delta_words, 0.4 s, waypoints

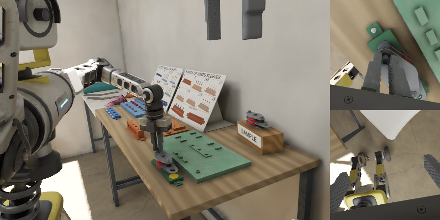R 88 -2 362, 0 100 0, 18 0 -98, 110. L -61 396 892, 0 100 1, 92 0 -39, 12. Base. Camera 1308, -2 27 96, 100 9 0

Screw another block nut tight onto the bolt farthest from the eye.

R away 1 L down 2 cw 54 close 12 B500500500
